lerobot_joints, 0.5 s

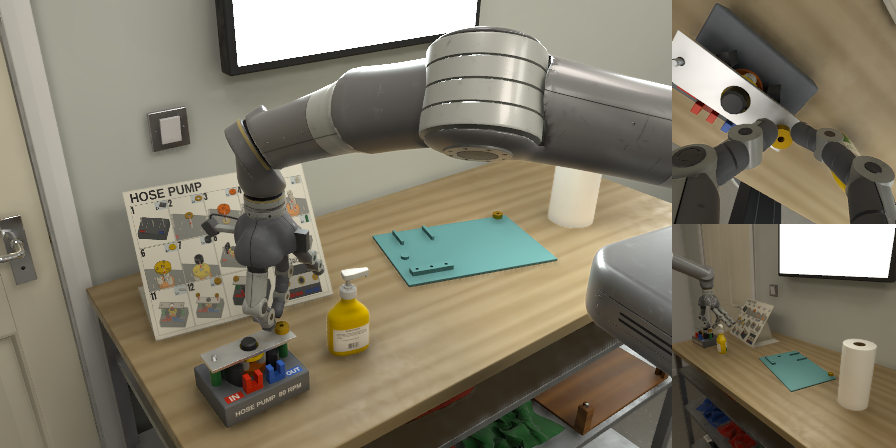R joints -85 70 -63 87 45 78 31, 485 451 953, 0 0 -100, 71 -71 0, 11, tips 0 -18 176, 30 125 157, 0 16 178, -30 124 157. Torso joints 877. Base. Camera -307 716 1535, 80 -38 -46, -44 -90 -1
{"j1.pos": -85.0, "j2.pos": 70.4, "j3.pos": -63.2, "j4.pos": 87.1, "j5.pos": 45.1, "j6.pos": 77.7, "j7.pos": 30.8, "grip.pos": 7, "thumb_x.pos": 0.0, "thumb_y.pos": -17.8, "thumb_z.pos": 175.7, "index_x.pos": 30.3, "index_y.pos": 124.7, "index_z.pos": 157.0, "middle_x.pos": 0.0, "middle_y.pos": 16.1, "middle_z.pos": 177.6, "ring_x.pos": -30.3, "ring_y.pos": 124.4, "ring_z.pos": 157.3, "t1.pos": 877.3, "forward.pos": 0.0, "left.pos": 0.0, "turn_left.pos": 0.0}

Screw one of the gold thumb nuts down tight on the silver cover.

{"j1.pos": -87.2, "j2.pos": 67.0, "j3.pos": -69.0, "j4.pos": 87.1, "j5.pos": 39.8, "j6.pos": 85.3, "j7.pos": 43.1, "grip.pos": 20, "thumb_x.pos": 0.0, "thumb_y.pos": -28.5, "thumb_z.pos": 175.7, "index_x.pos": 30.3, "index_y.pos": 124.7, "index_z.pos": 157.1, "middle_x.pos": 0.0, "middle_y.pos": 25.9, "middle_z.pos": 177.7, "ring_x.pos": -30.3, "ring_y.pos": 124.7, "ring_z.pos": 157.0, "t1.pos": 877.3, "forward.pos": 0.1, "left.pos": 0.0, "turn_left.pos": 0.0}
